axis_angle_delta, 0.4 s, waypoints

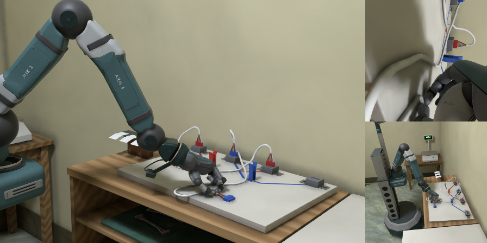R 395 -474 24, -10 -74 -67, 99 -14 0, 0, tips 18 35 106, 19 51 108, 7 44 69. Base. Camera -618 -1063 505, 80 56 -24, 58 -82 2

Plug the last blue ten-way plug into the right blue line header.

position: 0.3 1.1 0.0; rotation: 0.91 -0.03 0.42 1.2; thumb: 0.1 0.6 -0.2; index: 0.1 -0.6 -0.3; middle: 0.0 0.0 -0.5
base: 0.0 0.0 0.0
